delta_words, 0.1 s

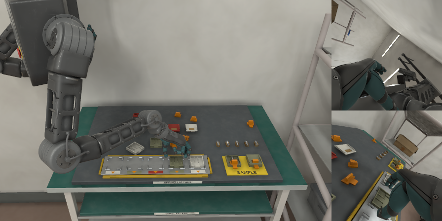R 42 801 906, 0 100 0, 100 0 8, 67, tips 15 6 124, 24 88 125, 7 88 126, -10 40 66. L -371 355 1172, -24 -90 -37, -97 22 10, 96, tips 15 12 123, 21 -106 124, 4 -106 125, -13 -107 122. Base. Camera 873, 0 54 84, 100 0 0

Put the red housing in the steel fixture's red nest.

R left 17 up 16 away 31 ccw 16 tipleft 1 close 1t500500500i500500500m500500500r500501500 L right 0t500500500m500500500 B500500500
